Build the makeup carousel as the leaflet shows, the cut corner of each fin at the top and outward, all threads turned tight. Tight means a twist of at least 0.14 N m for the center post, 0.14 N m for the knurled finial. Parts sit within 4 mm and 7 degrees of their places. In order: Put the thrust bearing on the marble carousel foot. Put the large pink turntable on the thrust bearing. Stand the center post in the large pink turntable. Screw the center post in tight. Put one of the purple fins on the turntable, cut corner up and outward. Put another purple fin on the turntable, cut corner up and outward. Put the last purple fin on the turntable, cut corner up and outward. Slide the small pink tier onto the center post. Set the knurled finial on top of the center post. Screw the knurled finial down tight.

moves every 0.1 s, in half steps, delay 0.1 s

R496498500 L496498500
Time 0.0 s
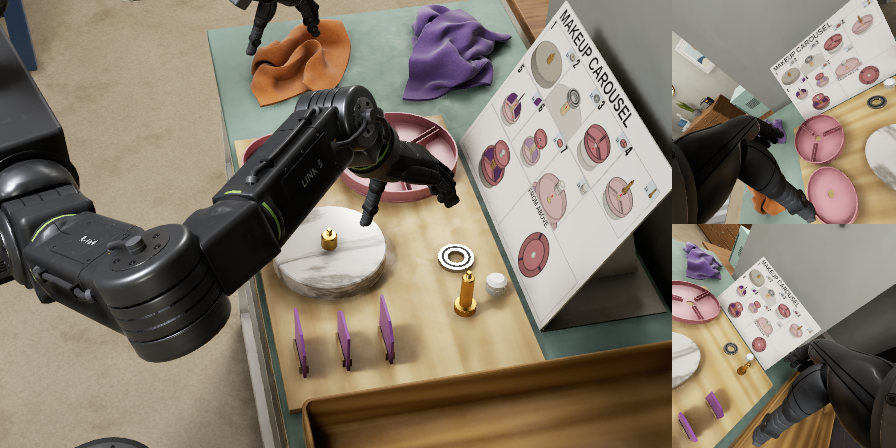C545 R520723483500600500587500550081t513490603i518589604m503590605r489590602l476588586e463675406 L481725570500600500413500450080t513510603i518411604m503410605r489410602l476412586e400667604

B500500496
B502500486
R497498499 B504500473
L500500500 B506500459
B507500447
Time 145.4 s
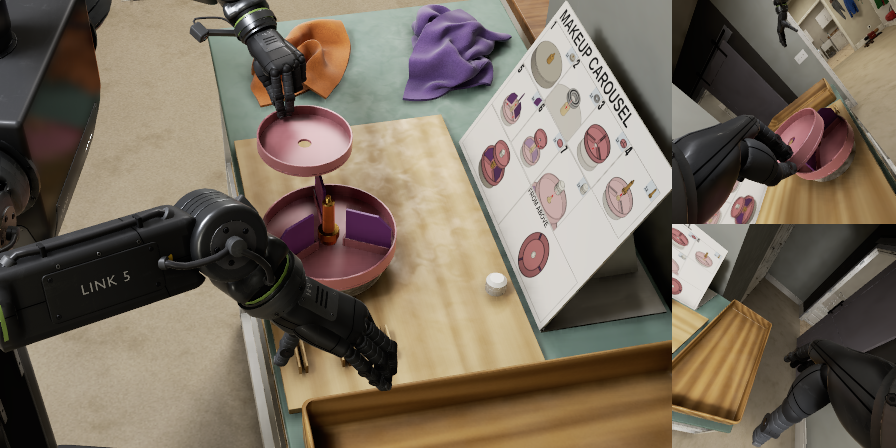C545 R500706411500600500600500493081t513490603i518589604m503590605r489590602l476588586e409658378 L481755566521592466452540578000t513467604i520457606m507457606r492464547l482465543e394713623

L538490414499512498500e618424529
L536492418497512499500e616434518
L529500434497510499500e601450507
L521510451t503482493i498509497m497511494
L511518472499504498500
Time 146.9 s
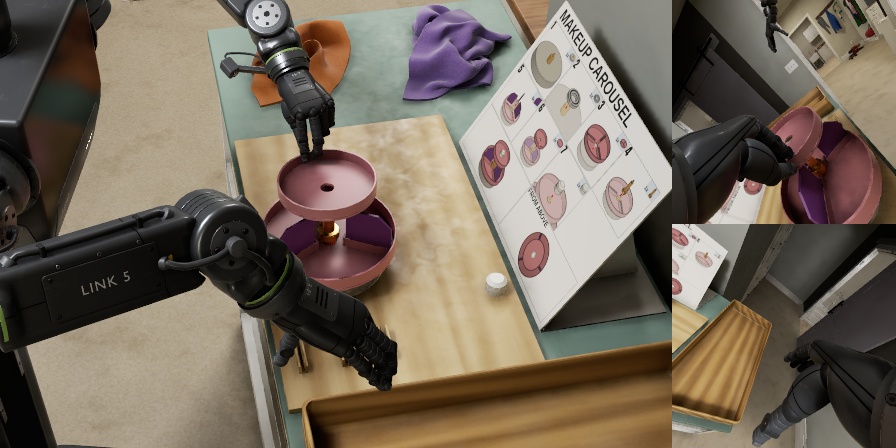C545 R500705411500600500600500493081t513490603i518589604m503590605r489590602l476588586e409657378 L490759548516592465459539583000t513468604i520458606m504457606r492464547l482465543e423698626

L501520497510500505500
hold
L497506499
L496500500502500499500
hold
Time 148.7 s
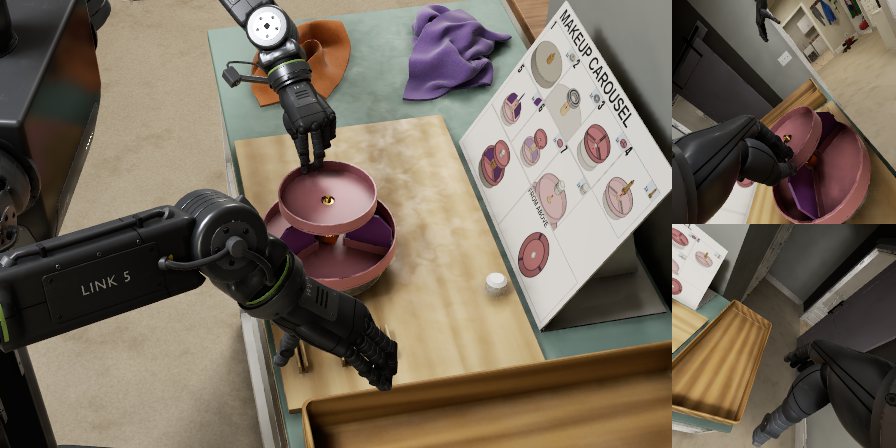C545 R500706411500600500600500493081t513490603i518589604m503590605r489590602l476588586e409657378 L490764547514594470459533585000t513468604i520458606m504457606r492464547l482465543e427697625

hold
hold
hold
hold
Lt502489496i498505498m500504497
Lt500499500i500501500m500501500
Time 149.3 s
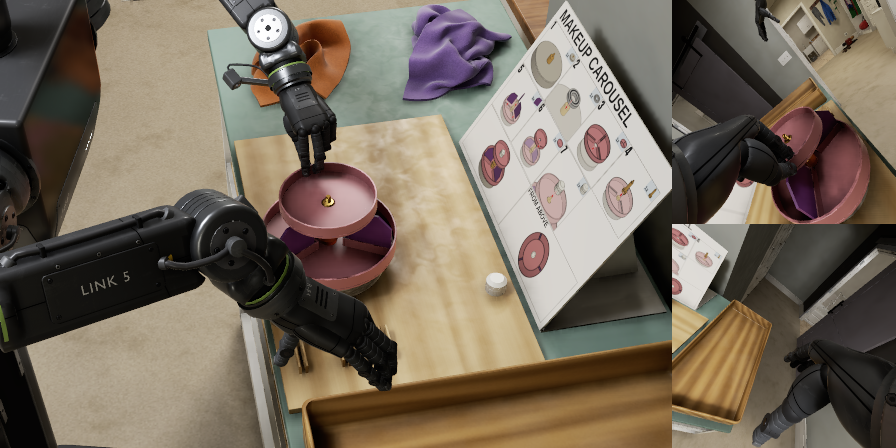C545 R500706411500600500600500493081t513490603i518589604m503590605r489590602l476588586e409657378 L490764547514594470459533585000t513468604i520458606m504457605r492464547l482465543e427697625

Lt500501500i500499500m500499500
Lt500501500i500498501m500498500
Lt501501500i500496501m500498500
Lt501502500m500497500
Lt501508500i500489500m500492500r500501502l500501501
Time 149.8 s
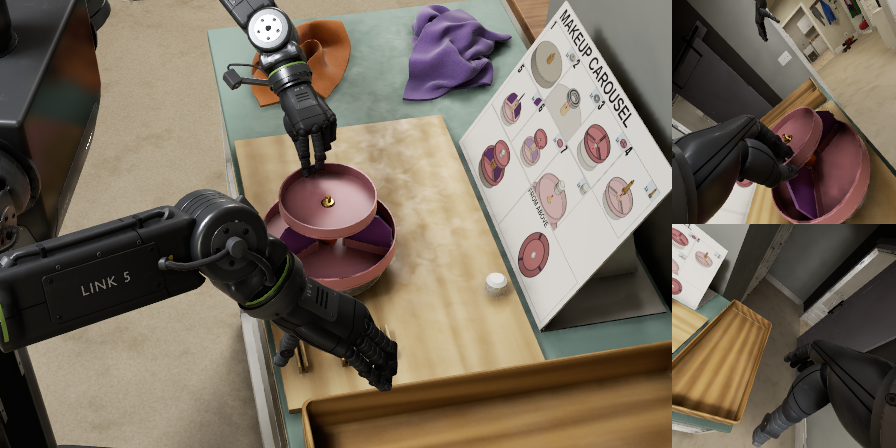C545 R500706411500600500600500493081t513490603i518589604m503590605r489590602l476588586e409657378 L490765547514594470459533585003t513470605i520455606m504455606r492464547l482465543e427697625

Lt500508500i499492499m500491500r500502505l500502505
Lt500505500i500491499m501493500r500500504l500501503
Lt499500500i500496499r500501503l501502503
Lt500499500r500500502l501501502
L497492499l501501502
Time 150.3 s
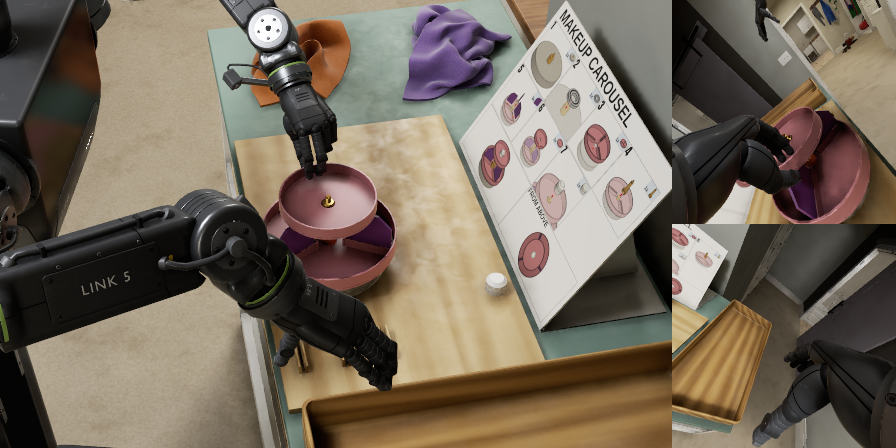C545 R500706411500600500600500493081t513490603i518589604m503590605r489590602l476588586e409657378 L490765547514594470459533585018t513477605i520445605m505446606r492466552l482467547e427697625

L497482499r500500502
L497464499i500501500l500500501
L500446500r500500502l500500501
L520446490508494505500t500505500i500495500m500494500l500500501
Re503500501 L550458475517484513500t500511500i500489500m500488500r500500502l500500501e562482486
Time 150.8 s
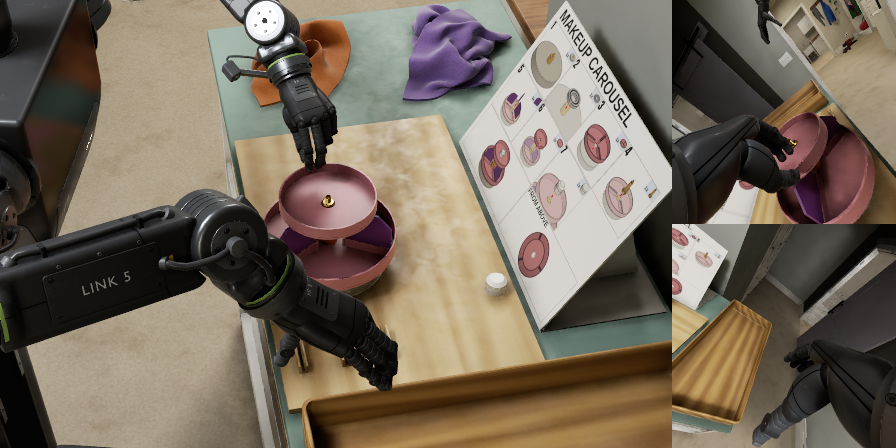C545 R500705411500600500600500493081t513490603i518589604m503590605r489590602l476588586e409657378 L491757547514595471458532585020t513477605i520445605m505445606r492466554l482468549e425697626

L585480458529474519500t500512500i500488500m500488500
L610496446537464524500
L625504439536458522500i500496500
L629506439530456517500
L623516440518456510500e630478403
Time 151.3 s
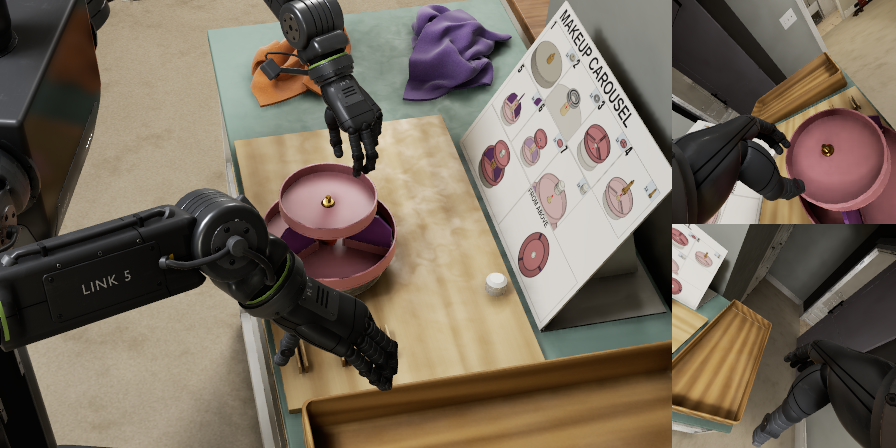C545 R500706411499600500600501493081t513490603i518589604m503590605r489590602l476588586e409658378 L510756538502600494437506578043t513489605i520433605m505433606r492466556l482468550e455689613

L615532446509458504500e608496405
L611550451503460501500
L607564453501462497500
L606572454501464497500
L604576455501464497500
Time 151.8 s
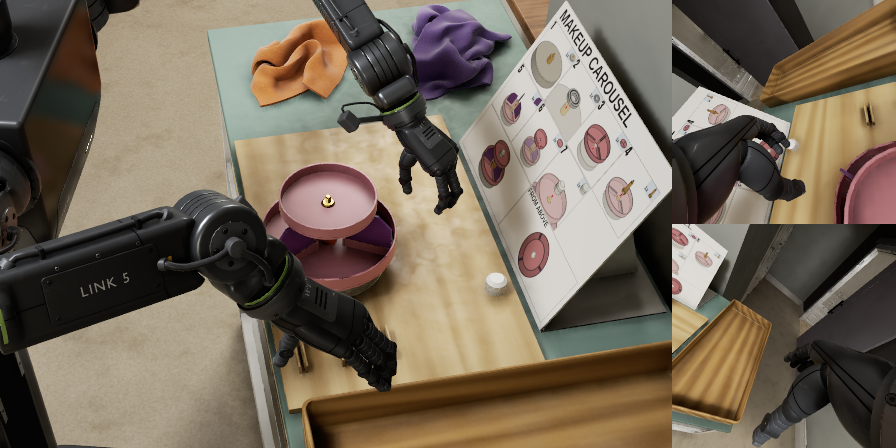C545 R500706411500600500600500493081t513490603i518589604m503590605r489590602l476588586e409658378 L536765527499600500417499556044t513489605i520432605m505433606r492466556l482468550e476693592

L599576458501466497500e554558395
L595572459501468497500e545558388
L574566467500474496500e534552400
L548558479500482496500e519550426
L523542492501490497500
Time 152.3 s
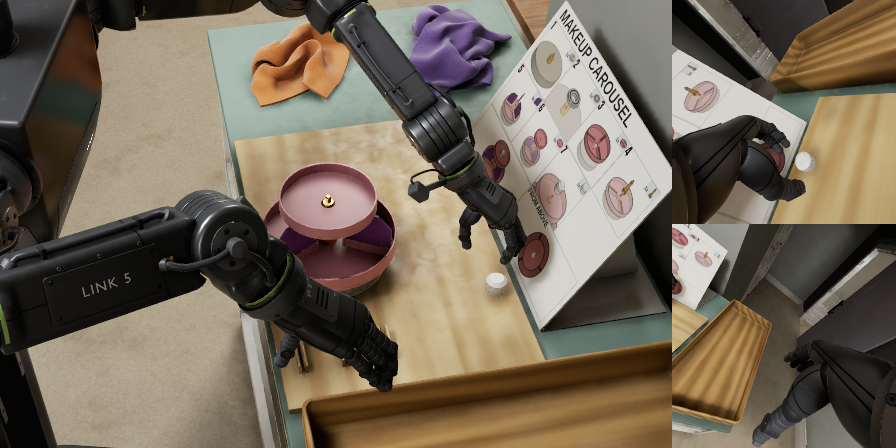C545 R500706411500600500600500493081t513490603i518589604m503590605r489590602l476588586e409658378 L557782517499600500406499534044t513489605i520432605m505433606r492466556l482468550e485704571

hold
L500508504
hold
hold
hold
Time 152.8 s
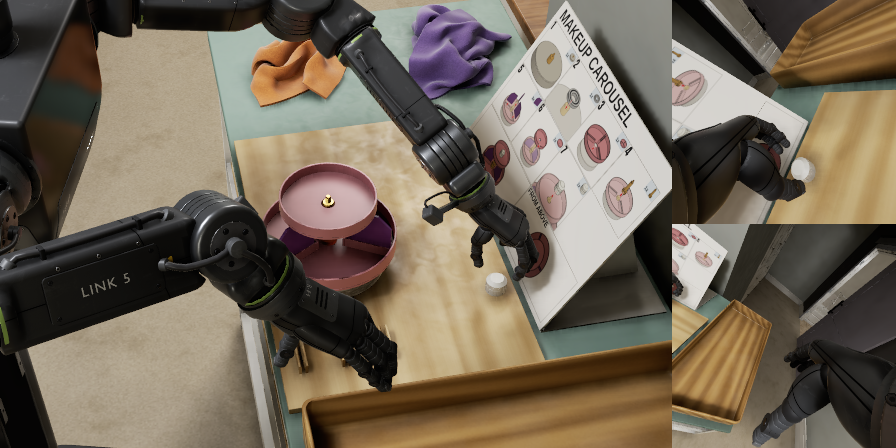C545 R500706411500600500600500493081t513490603i518589604m503590605r489590602l476588586e409658377 L558785517500600500405499532044t513489605i520432605m505433606r492466556l482468550e485707569

hold
hold
L498498504
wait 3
L497512502499500498500
L497524502
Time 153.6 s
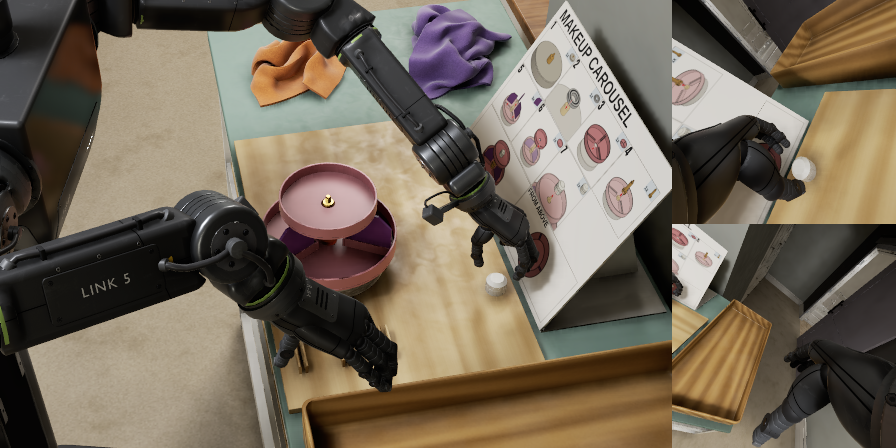C545 R500706411500600500600500493081t513490603i518589604m503590605r489590602l476588586e409658378 L558785517500600500405500532044t513489605i520432605m505433606r492466556l482468550e485707569

L497534502
L497534502
L497530502
L497522502t500496500i500503500m500503500
Lt500494500i500505500m500506500
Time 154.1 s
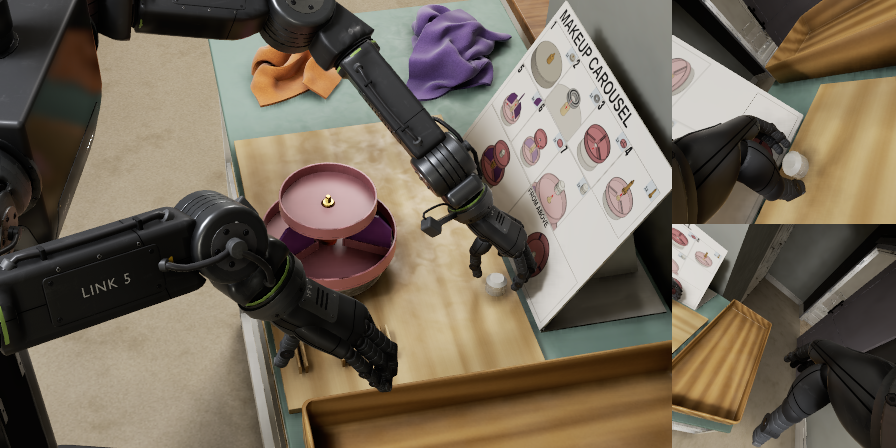C545 R500706411500600500600500493081t513490603i518589604m503590605r489590602l476588586e409658378 L558792518500600500405500532044t513489605i520432605m505433606r492466556l482468550e485712567

L497504502i500505500
Lt500495500i500505500m500506500
Lt500495500i500505500m500506500
Lt500495500i500505500m500506500
Lt500495500i500505500m500506500
